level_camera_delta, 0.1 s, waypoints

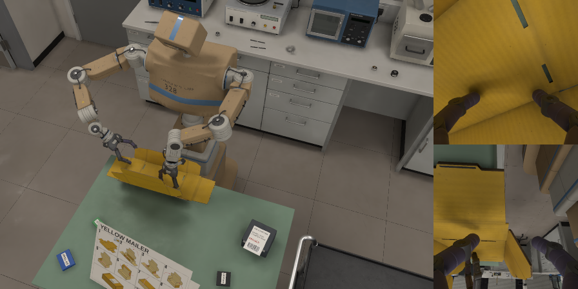R -415 1619 1168, 67 71 -21, 30 0 95, 66, tips 0 -41 146, 0 41 147. L -225 1627 998, -20 96 -18, 69 1 -72, 66, tips 0 42 146, 0 -40 146. Base. Camera 2506, 1 79 61, 100 -1 0

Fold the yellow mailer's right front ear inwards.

R514506478499500501501t500500500 L502508503500500499507t500500501i500493501 B500500500
